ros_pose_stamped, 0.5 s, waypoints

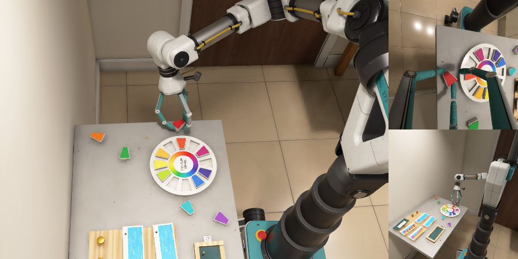R 415 -301 38, -23 31 -92, 43 88 19, 40, tips 0 -29 199, 20 11 198, -23 15 199. Base. Camera 510 485 1251, -9 -53 -84, -100 3 9
pose: {position: {x: 0.4155, y: -0.3008, z: 0.0384}, orientation: {x: -0.204, y: -0.959, z: -0.130, w: 0.147}}
gripper: {position: 0.0402}
thumb: {thumb_x: 0.0000, thumb_y: -0.0286, thumb_z: 0.1988}
index: {index_x: 0.0202, index_y: 0.0112, index_z: 0.1981}
middle: {middle_x: -0.0235, middle_y: 0.0149, middle_z: 0.1991}
base: {forward: 0.0000, left: 0.0000, turn_left: 0.000}

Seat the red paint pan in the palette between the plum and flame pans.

pose: {position: {x: 0.4150, y: -0.3001, z: 0.0529}, orientation: {x: -0.203, y: -0.959, z: -0.131, w: 0.148}}
gripper: {position: 0.0252}
thumb: {thumb_x: 0.0000, thumb_y: -0.0248, thumb_z: 0.1981}
index: {index_x: 0.0199, index_y: 0.0109, index_z: 0.1980}
middle: {middle_x: -0.0201, middle_y: 0.0096, middle_z: 0.1988}
base: {forward: 0.0001, left: -0.0001, turn_left: 0.000}
